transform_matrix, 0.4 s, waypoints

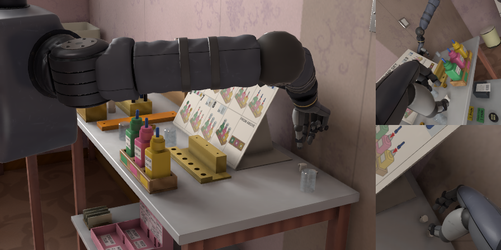R 675 -272 908, 2 1 -100, 97 24 2, 28, tips 15 25 124, 24 68 125, 6 68 126, -10 40 66, -21 39 60. L 353 236 996, 11 -36 -92, -25 89 -38, 18, tips 15 -23 124, 15 -70 126, 7 -43 74, -10 -40 66, -21 -39 59. Base. Camera -430 -1013 1413, 65 68 -34, 73 -68 1
right matrix: -0.245 0.969 0.020 0.675 0.970 0.245 0.008 -0.272 0.003 0.022 -1.000 0.908; gripper: 0.028; thumb: 0.015 0.025 0.124; index: 0.024 0.068 0.125; middle: 0.006 0.068 0.126; ring: -0.010 0.040 0.066; little: -0.021 0.039 0.060
left matrix: -0.961 -0.252 0.111 0.353 -0.275 0.890 -0.364 0.236 -0.007 -0.380 -0.925 0.996; gripper: 0.018; thumb: 0.015 -0.023 0.124; index: 0.015 -0.070 0.126; middle: 0.007 -0.043 0.074; ring: -0.010 -0.040 0.066; little: -0.021 -0.039 0.059
base: 0.000 0.000 0.000

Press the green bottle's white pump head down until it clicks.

right matrix: -0.260 0.965 0.029 0.683 0.966 0.260 0.008 -0.271 0.001 0.030 -1.000 0.868; middle: 0.007 0.068 0.125; little: -0.021 0.039 0.059
left matrix: -0.962 -0.252 0.109 0.352 -0.275 0.891 -0.362 0.236 -0.006 -0.378 -0.926 0.996; middle: 0.006 -0.043 0.074
